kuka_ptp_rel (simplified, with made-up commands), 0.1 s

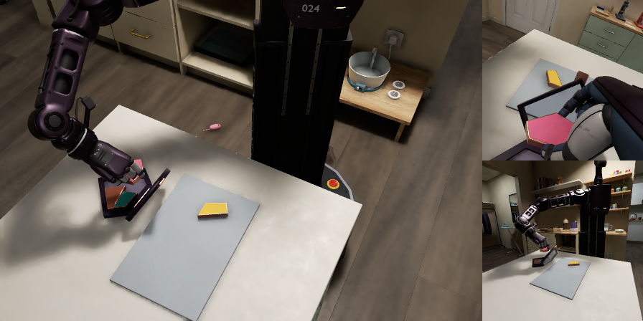R joints 50 78 -79 66 139 -72 -80, 353 -417 98, -30 21 -93, 57 82 0, 24, tips 12 14 104, 13 63 105, 5 37 55, -9 35 49, -18 34 45. Torso joints 730. Base. Camera 957 -199 855, -64 2 -77, 3 100 0

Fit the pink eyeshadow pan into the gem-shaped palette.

PTP_REL {A1 1.43, A2 -1.74, A3 -4.31, A4 -2.92, A5 1.44, A6 -0.79, A7 -4.34}
GRIP(8.8)
